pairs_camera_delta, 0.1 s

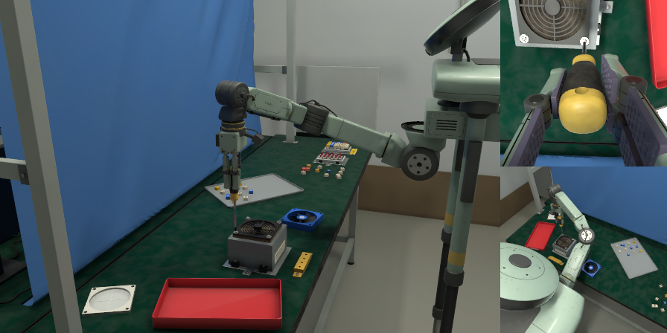R -44 39 1311, 1 95 31, -32 30 -90, 30. Base. Camera 712, -2 -95 -31

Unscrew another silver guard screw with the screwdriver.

position x=-1 y=+1 z=+1 rotation rx=-0.5 ry=-26.7 rz=-8.8 grip=-9 | base forward=+0 left=+0 turn_left=+0.0
